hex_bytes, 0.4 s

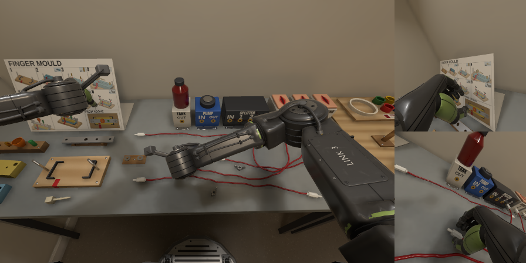R -34 553 304, -7 100 1, 30 1 95, 24, tips 15 27 124, 21 67 125, 4 67 125, -13 67 121, -28 69 110. L -363 355 435, -7 89 45, 75 35 -56, 25, tips 15 -27 124, 21 -66 125, 4 -67 125, -12 -67 121, -27 -69 109. Base. Head 0 50. Camera 574, 0 77 64, 100 0 0

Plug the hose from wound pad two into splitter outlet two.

7F77FC830800800800CD38028477F98007CE8008007C28008007C18007FF7B1800800800800800800800BD2800800800800800800800800800800800800800800800800800800800800
